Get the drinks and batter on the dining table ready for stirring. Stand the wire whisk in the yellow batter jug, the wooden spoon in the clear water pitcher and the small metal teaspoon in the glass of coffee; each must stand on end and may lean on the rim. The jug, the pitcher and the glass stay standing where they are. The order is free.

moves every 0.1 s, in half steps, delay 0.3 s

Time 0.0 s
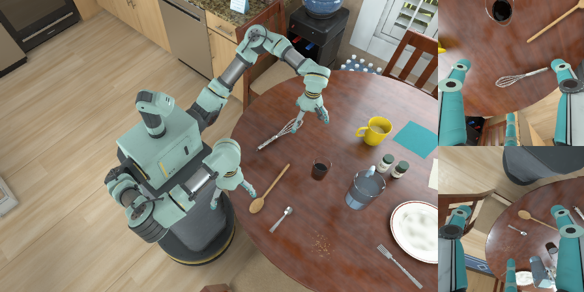C558 R488751359500600500570500572142t500418647i571541647m429541647e432708319 L567767444500600500430500428143t500582647i571459647m429459647e519706496

R496498500 L496496500
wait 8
L496498500t500499500i499501500m501501500
L486500503500494500500t500491500i492505500m508505500
L476502508500484500500t500488500i490506500m510506500
L465506512499470502500t500489500i490505500m510505500
L458512516499458504500t500492500i490505500m509505500
L447522521500446506500t500494500i490505500m510505500
L440534522500438506500t500495500i490506500m510506500
L433546524502432507500t500495500i491506500m509506500
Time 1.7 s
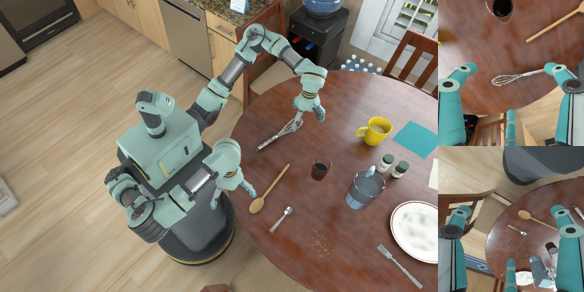C558 R488751359500600500570500572142t500418647i571541647m429541647e432708319 L562768445499600500441499419120t500568647i559466647m441466647e517707499

L431556525503430508500t500493500i490506500m510506500
L430566527503430508500t500492500i490506500m510506500
L428576526505430508500t500492499i490506498m510506498
L431584525506430507500t500492500i490506494m510506494
L433592524509428505500t500491500i490506490m510506490
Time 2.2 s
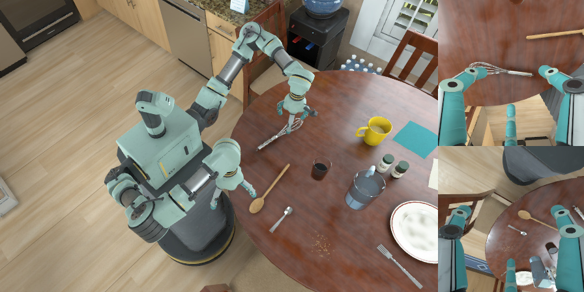C558 R488751359500600500570500572142t500418647i571541647m429541647e432708319 L550778450494600499483498401091t500558647i544475647m456475647e514713509

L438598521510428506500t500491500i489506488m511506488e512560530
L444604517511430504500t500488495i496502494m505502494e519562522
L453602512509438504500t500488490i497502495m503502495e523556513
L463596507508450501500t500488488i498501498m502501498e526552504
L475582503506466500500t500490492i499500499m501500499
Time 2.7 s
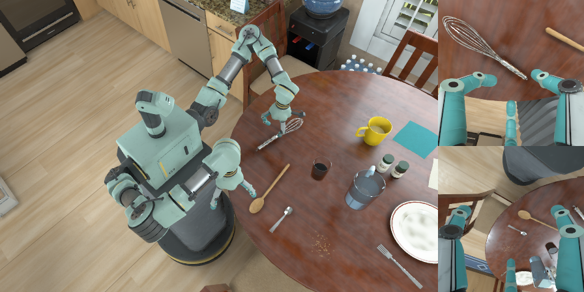C558 R488751359500600500570500572142t500418647i571541647m429541647e432708319 L537797455490600501533504406057t500544646i528484635m472484635e514724517

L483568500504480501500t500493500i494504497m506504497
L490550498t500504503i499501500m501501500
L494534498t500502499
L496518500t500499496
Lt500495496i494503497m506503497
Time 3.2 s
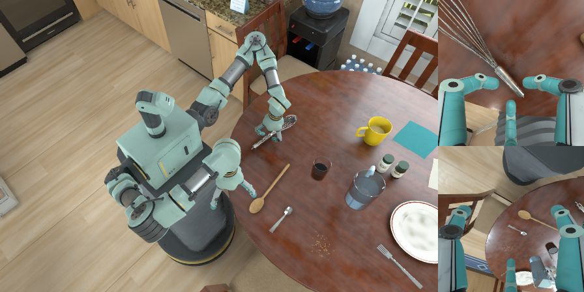C558 R488751359500600500570500572142t500418647i571541647m429541647e432708319 L532814455488599502554508416042t500531637i524486632m476486632e519733517

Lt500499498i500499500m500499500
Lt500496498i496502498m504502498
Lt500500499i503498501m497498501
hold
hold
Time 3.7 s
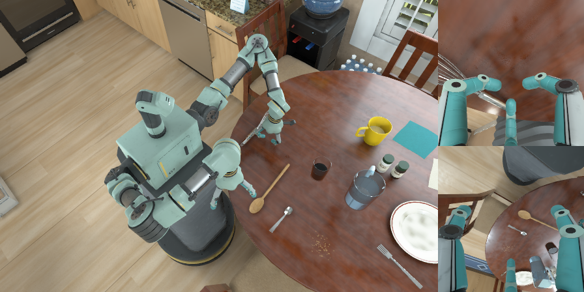C558 R488751359500600500570500572142t500418647i571541647m429541647e432708319 L532817455488599502555508417040t500529633i523486632m477486632e519734517

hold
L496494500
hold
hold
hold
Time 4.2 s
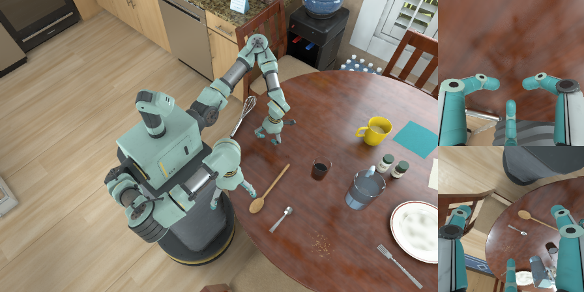C558 R488751359500600500570500572142t500418647i571541647m429541647e432708319 L532817455488599502554508417043t500529632i525485632m475485632e519734517

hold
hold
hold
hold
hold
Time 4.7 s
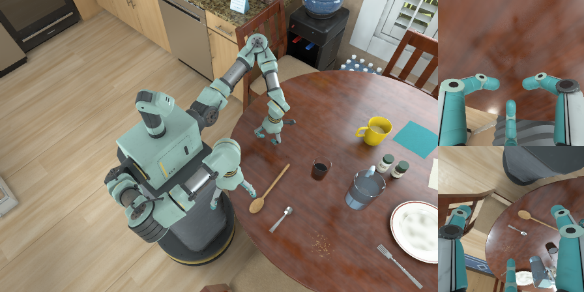C558 R488751359500600500570500572142t500418647i571541647m429541647e432708319 L532817455488599502554508417043t500529632i525485632m475485632e519734517

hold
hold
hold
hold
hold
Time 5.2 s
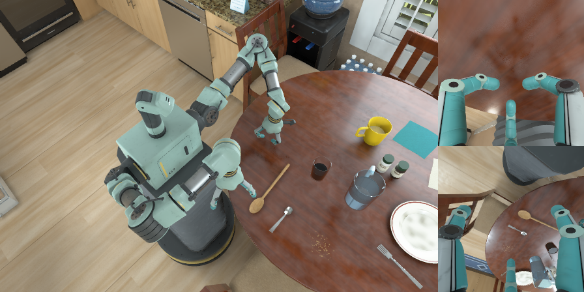C558 R488751359500600500570500572142t500418647i571541647m429541647e432708319 L532817455488599502554508417043t500529632i525485632m475485632e519734517

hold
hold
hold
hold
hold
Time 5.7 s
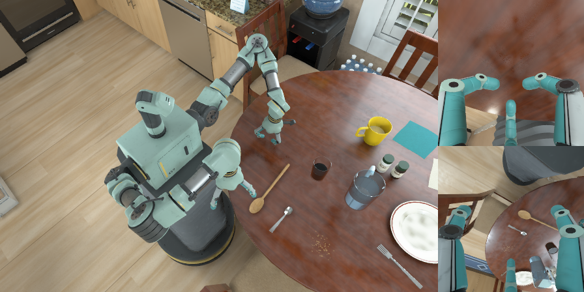C558 R488751359500600500570500572142t500418647i571541647m429541647e432708319 L532817455488599502554508417043t500529632i525485632m475485632e519734517

L497490514501498498500t500502501i502499501m498499501
L496484526503494497500t500506506i510495510m490495510
L494476545508486497500t500515513i513493513m487493513
L492474561512478496500t500525512i519489511m481489511
L489474579515468495500t500526508i523487506m477487506
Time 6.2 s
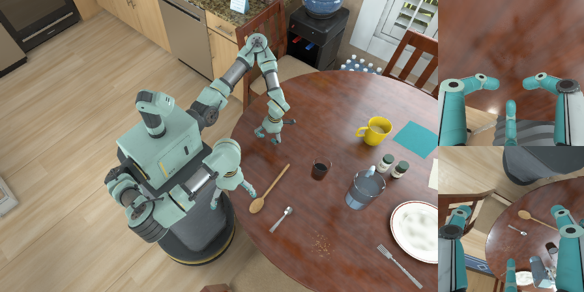C558 R488751359500600500570500572142t500418647i571541647m429541647e432708319 L532816457489599503555508417048t500532634i528484635m472484635e518732518

L488476594520462493500t500526502i525486502m475486502
L485478606522460493500t500528500i525486501m475486501
L482480613522460493500i517490499m483490499
L482484620522460493500
L481486623520460493500
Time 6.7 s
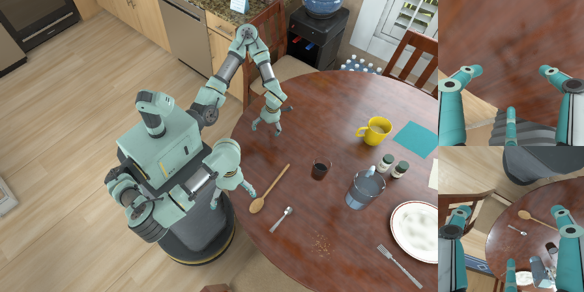C558 R488751359500600500570500572142t500418647i571541647m429541647e432708319 L531812473491599511572514432127t500571647i562464647m438464647e505720521

L481488623520462493500i501499500m499499500
L480490625520464493500
L481492623520464493500
L481494623520464493500
L481496623520464493500
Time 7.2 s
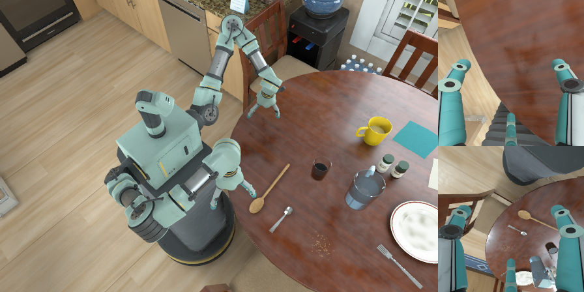C558 R488751359500600500570500572142t500418647i571541647m429541647e432708319 L527809498491597522588518456143t500582647i571459646m429459646e490711523

L480496625519466494500
L480496625519466494500e471498508
L481496623519464494500
L481498623520464493500
L482498621520464493500
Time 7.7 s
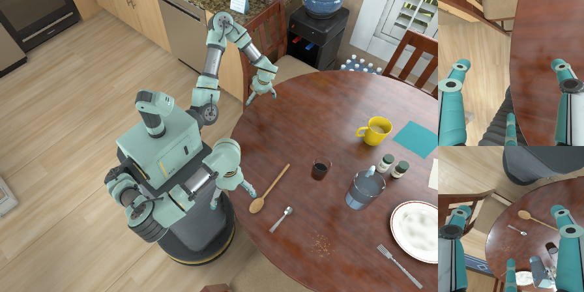C558 R488751359500600500570500572142t500418647i571541647m429541647e432709319 L524809524488594532597518482143t500582647i571459646m429459646e480707524

L482498613517468494500
L484498599515474495500
L486498580512482496500
L489498562508488497500
L492498544
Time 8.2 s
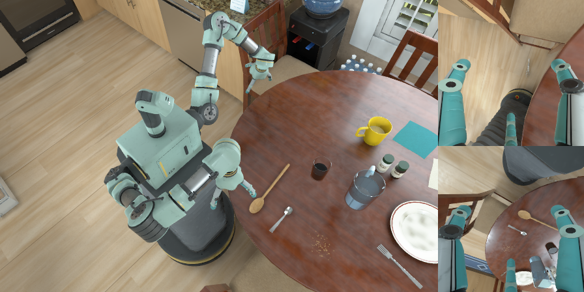C558 R488751359500600500570500572142t500418647i571541647m429541647e432708319 L520809548483590540599515508143t500582647i571459646m429459646e477709526

L493496529
L495496518502500501500
hold
hold
hold
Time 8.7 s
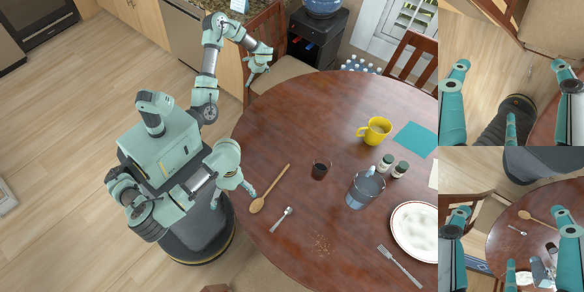C558 R488751359500600500570500572142t500418647i571541647m429541647e432709319 L519809557482589542598513514143t500582647i571459646m429459646e476710527

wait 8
L496498500
hold
R492496499 L491498501501500503500
R484494496 L482500502502504507500
R471492491 L469500503505508515500
R456488485 L454502504510512523500
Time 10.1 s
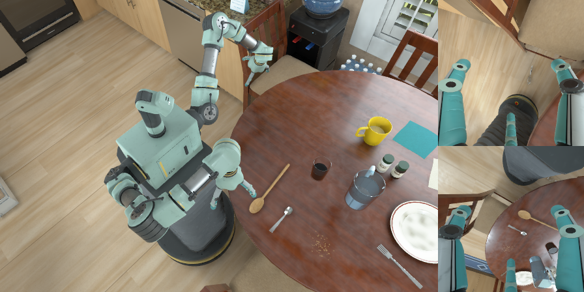C558 R488751359500600500570500572142t500418647i571541647m429541647e432708319 L519809558482589542598514514143t500582647i571459646m429459646e477710527

R443484480 L440500507514516531500
R432482476 L428500509517520539500e540488479
R424480475 L423498511517522545500
R422480474 L422496513516524547500
R419478476 L425492516516524549500
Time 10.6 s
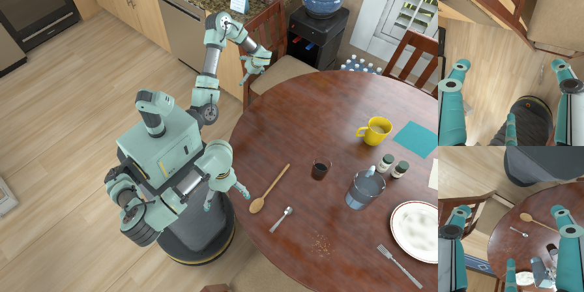C558 R480749356500600500570500572142t500418647i571541647m429541647e425708314 L510810559471582550595529507143t500582647i571459646m429459646e481707524

R420478474 L429488518516522549500
R420478474 L431486519516522549500
R422480474 L435484520513522550500
R424480475 L436482521513522550500
R431482478 L439480524510520551500
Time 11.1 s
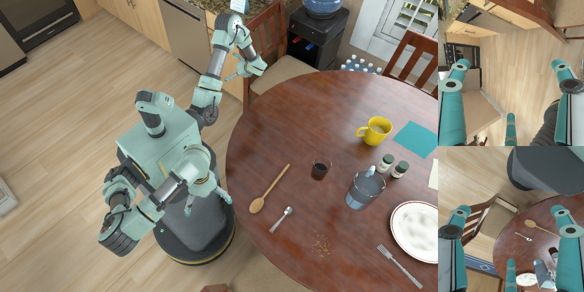C558 R464745351500600500570500572142t500418647i571541647m429541647e412706308 L495808563456563565580559497143t500582647i571459646m429459646e493707519

R443486482 L442480527510520551500
R456488487 L446480529509520550500
R471492493 L447480531508518552500
R482494495 L449482534507516554500e553548497
L449482538505516553500
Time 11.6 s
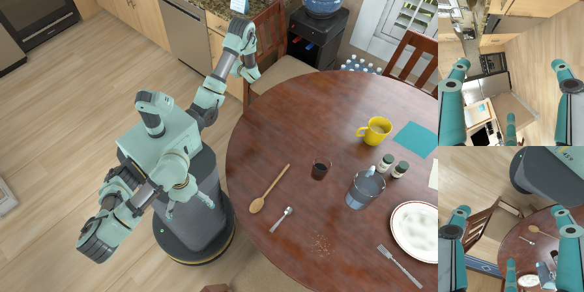C558 R451742346500600500570500572142t500418647i571541647m429541647e400706305 L483804568448540576553584492143t500582647i571459646m429459646e505711515

L449484543503514553500
L449486549501512554500
L447488555500510556500
L443490560498508555500
L440494567496506556500
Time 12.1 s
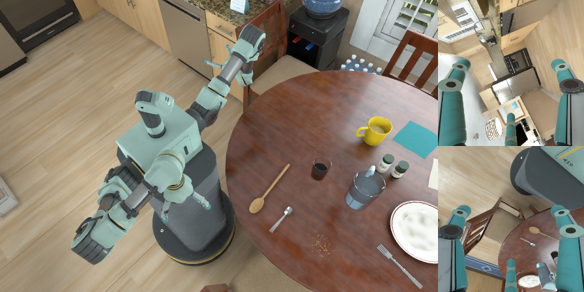C558 R450741346500600500570500572142t500418647i571541647m429541647e398706304 L473800576446517582517598491143t500582647i571459646m429459646e515722515

L432498577492502555500
L425504585490500554500
L418510593488496553500
L411516599487492551500
L404522600485490546500
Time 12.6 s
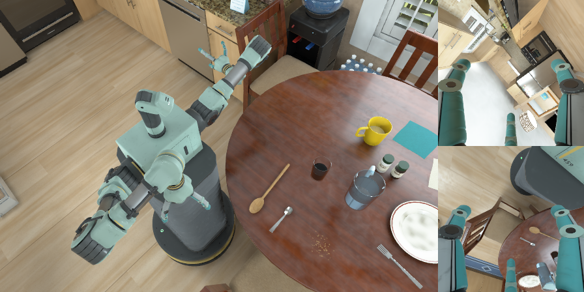C558 R450741346500600500570500572142t500418647i571541647m429541647e398706304 L460799590446499584478597487143t500582647i571459646m429459646e521740518

L399528601484488541500e469654531
L393534594482486536500e450650530
L384540591482482531500e426640538
L375550587481482527500
L379558576481484521500
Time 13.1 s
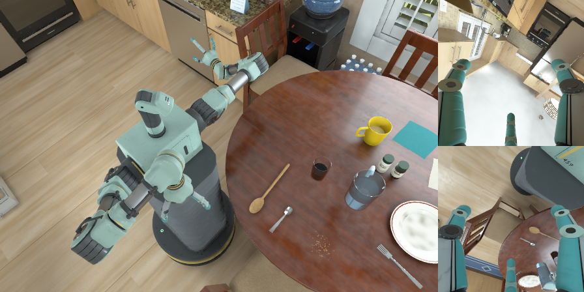C558 R450741346500600500570500572142t500418647i571541647m429541647e398706304 L443803610443489581450583476143t500582647i571459646m429459646e518769524

L380568561481486516500
L383574549481486512500
L385582537482488508500
L387590527484490502500
L389598516484494498500
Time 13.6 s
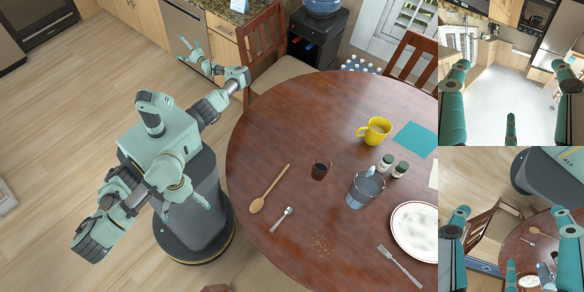C558 R449741346500600500570500572142t500418647i571541647m429541647e398706304 L418815625435489576441569459143t500582647i571459646m429459646e497793531

L393602504484496496500
L400606494485500494500
L406608483486502491500
L416606479487504489500
L428598475489506489500
